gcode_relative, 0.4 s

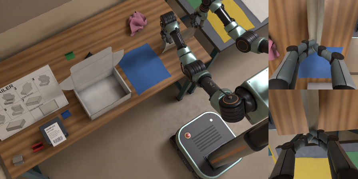R 646 -110 946, 0 15 -99, 100 -3 -1, 0, tips 0 -11 144, 12 0 146, -12 2 145. L 649 106 946, -1 -14 -99, -100 3 0, 0, tips 0 8 144, 12 -1 145, -12 -2 145. Base. Camera 8 862 2476, 28 -25 -93, -54 -84 6

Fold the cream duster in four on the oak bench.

T1 G91 G1 X1.9 Y0.0 Z5.1
T2 G91 G1 X2.7 Y-0.2 Z4.8 A-0.5 B-0.1 C0.0 S0.0
